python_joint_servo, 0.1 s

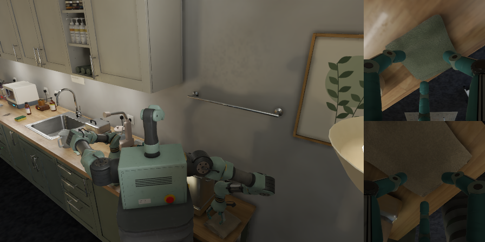R joints 169 113 141 120 60 -71 -72, 226 -372 78, 5 4 -100, -76 66 -1, 65, tips 0 -40 146, 35 20 147, -35 21 147. L joints 95 34 -120 83 -103 75 -123, 558 244 271, 0 0 -100, -85 -53 0, 70, tips 0 43 147, 37 -21 146, -38 -22 147. Torso joints 511. Camera -876 -7 1241, 91 -12 -40, -14 -99 -1
right.servo_j([2.955, 1.968, 2.466, 2.086, 1.049, -1.244, -1.249])
right.gripper.move(0.065)
right.move_thumb(0.000, -0.040, 0.146)
right.move_index(0.035, 0.020, 0.147)
right.move_middle(-0.035, 0.021, 0.147)
left.servo_j([1.661, 0.600, -2.098, 1.444, -1.795, 1.307, -2.153])
left.gripper.move(0.070)
left.move_thumb(0.000, 0.043, 0.147)
left.move_index(0.037, -0.021, 0.146)
left.move_middle(-0.038, -0.022, 0.147)
torso.move(0.511)

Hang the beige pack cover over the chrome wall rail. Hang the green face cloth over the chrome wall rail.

right.servo_j([2.959, 2.058, 2.491, 2.023, 1.047, -1.322, -1.211])
right.move_index(0.035, 0.020, 0.146)
right.move_middle(-0.035, 0.020, 0.147)
left.servo_j([1.619, 0.590, -2.098, 1.417, -1.803, 1.275, -2.147])
left.move_thumb(0.000, 0.043, 0.146)
